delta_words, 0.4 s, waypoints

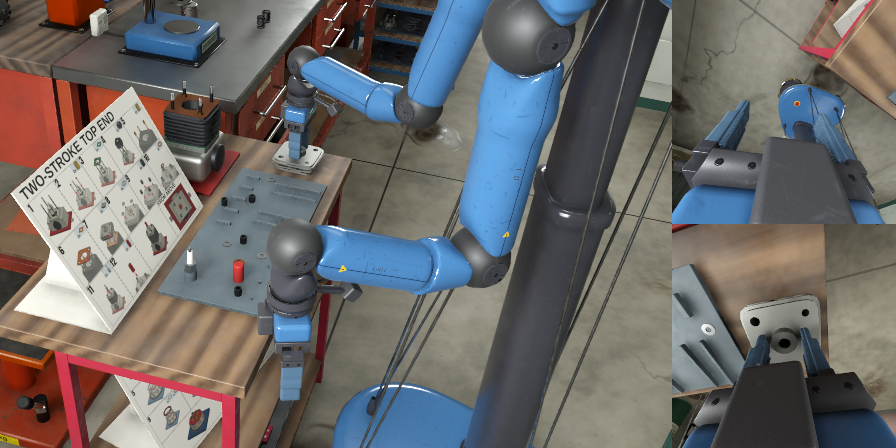R -13 935 1614, 0 100 0, 29 0 96, 46. L -3 835 799, 0 100 0, -13 0 99, 94. Base. Camera 1775, 5 58 81, 100 -8 0

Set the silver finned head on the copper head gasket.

R right 1 down 2 tipaway 0 close 40 L right 0 B500500500
